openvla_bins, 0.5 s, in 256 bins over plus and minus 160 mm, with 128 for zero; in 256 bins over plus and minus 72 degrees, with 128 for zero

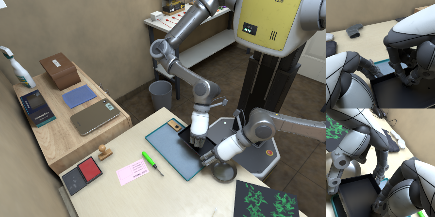R 157 150 838, 5 72 70, -28 68 -68, 0, tips 18 48 134, 18 58 135, 7 47 74, -11 45 66. L 203 183 818, -19 38 91, 77 -52 38, 82, tips 11 -2 134, 26 -100 135, 7 -101 135, -11 -47 60. Base. Camera 777, -8 -71 -70

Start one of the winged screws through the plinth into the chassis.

128 130 129 126 105 101 0 128 128 128 128 128 128 128 128 128 128 128 127 128 128 128 128 128 128 165 128 129 128 128 128 128 128 128 128 128 128 128 128 128 128
